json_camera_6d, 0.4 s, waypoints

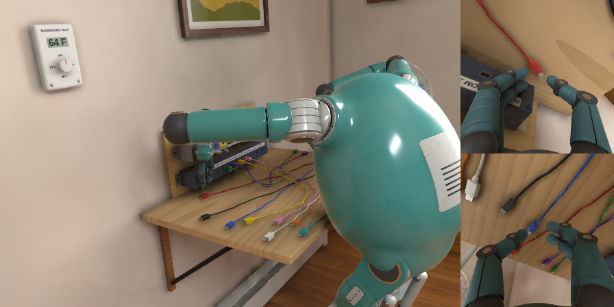R 387 -27 1669, 4 92 39, -100 6 -4, 30, tips 0 -24 145, 12 23 146, -12 23 146. L -93 101 1445, -3 94 33, -18 32 -93, 30, tips 0 24 146, 12 -22 147, -12 -23 147. Base. Camera 553, -9 -96 -27
{"right": {"position": [0.387, -0.027, 1.669], "rotation": [0.056, 0.384, -0.922, -0.998, 0.057, -0.037], "gripper": 0.030, "thumb": [0.000, -0.024, 0.145], "index": [0.012, 0.023, 0.146], "middle": [-0.012, 0.023, 0.146]}, "left": {"position": [-0.093, 0.101, 1.445], "rotation": [0.983, 0.091, -0.162, -0.182, 0.318, -0.930], "gripper": 0.030, "thumb": [0.000, 0.024, 0.146], "index": [0.012, -0.022, 0.147], "middle": [-0.012, -0.023, 0.147]}, "base": [0.000, 0.000, 0.000]}

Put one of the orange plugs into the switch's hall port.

{"right": {"position": [0.521, -0.027, 1.678], "rotation": [-0.362, 0.401, -0.842, -0.926, -0.048, 0.375], "gripper": 0.030, "thumb": [0.000, -0.025, 0.145], "index": [0.012, 0.023, 0.147], "middle": [-0.012, 0.023, 0.146]}, "left": {"position": [-0.096, 0.101, 1.447], "rotation": [0.984, 0.084, -0.155, -0.174, 0.314, -0.933], "gripper": 0.030, "thumb": [0.000, 0.025, 0.146], "index": [0.012, -0.023, 0.147], "middle": [-0.012, -0.026, 0.147]}, "base": [0.000, 0.000, 0.000]}
